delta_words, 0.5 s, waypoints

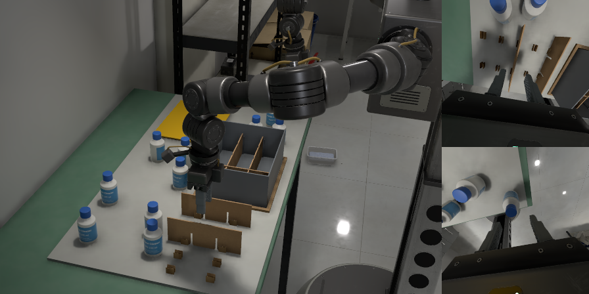R 290 837 1813, 20 98 -6, 29 0 96, 59. L -24 835 1105, 1 100 0, 27 -1 96, 40. Base. Camera 1824, 1 52 85, 100 -2 0

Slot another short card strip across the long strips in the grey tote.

R away 1 L left 1 down 4 near 1 tipaway 0 B500500500
